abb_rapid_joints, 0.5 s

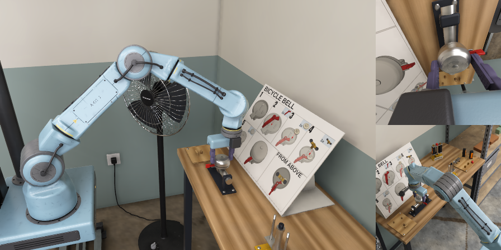R joints -10 43 -25 81 0 71 49, 648 -47 88, 0 0 -100, -100 -4 0, 56. Torso joints 477. Camera 281 -826 642, 24 86 -45, 96 -27 1
MoveAbsJ [-10.0,43.2,-25.0,80.9,0.1,71.0,49.0], vmax, fine, tool0;
g_MoveTo 56.0;
Set_torso [476.5];

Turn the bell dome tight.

MoveAbsJ [-17.9,46.6,-43.6,83.8,12.8,75.0,99.7], vmax, fine, tool0;
g_MoveTo 46.3;
